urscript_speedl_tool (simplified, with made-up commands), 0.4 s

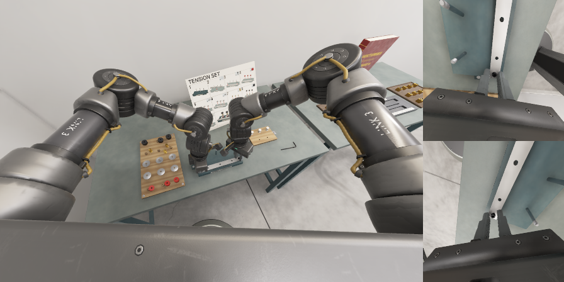R 134 605 340, 14 99 -2, -77 12 63, 17. L -51 606 281, -3 100 -2, 19 -1 -98, 18. Base. Camera 648, 0 81 59, 100 0 0

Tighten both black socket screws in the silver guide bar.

right: speedl(in_tool([0.000, 0.000, 0.000, 0.00, 0.01, 0.05]), a=5)
right: rq_move(254)
left: speedl(in_tool([0.000, 0.001, 0.000, 0.00, 0.00, 0.04]), a=5)
left: rq_move(255)
set_base([0.000, 0.000, 0.000])
